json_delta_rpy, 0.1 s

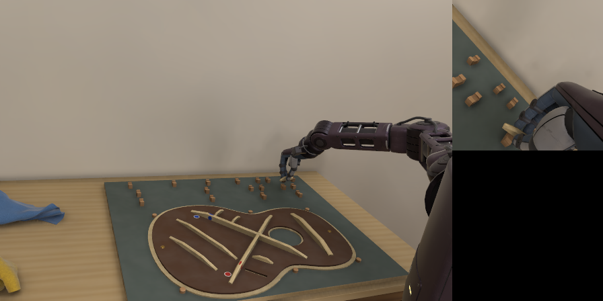R 453 -598 59, 4 -4 -100, 80 -60 6, 3, tips 13 29 104, 20 45 105, 6 46 105, -8 34 52, -18 33 47. Base. Camera 206 566 558, 34 -87 -35, -91 -40 13

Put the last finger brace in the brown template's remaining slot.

{"arm": {"position": {"x": 3.6, "y": 8.8, "z": 0.9}, "rotation": {"roll": -0.1, "pitch": 0.1, "yaw": 4.3}, "grip": 0.00}}
